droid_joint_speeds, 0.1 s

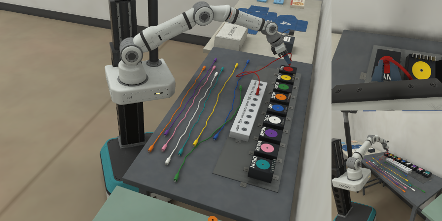R joints -83 58 53 -17 34 28, 208 836 105, 24 55 -80, 92 -40 0, 12. Torso joints 479. Base. Camera 1651 -252 994, -78 21 -59, 26 96 0

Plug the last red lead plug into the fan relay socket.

[0.00, -0.01, 0.01, 0.00, 0.00, 0.00, 1.00, 0.000, 0.000, 0.000, 0.00]
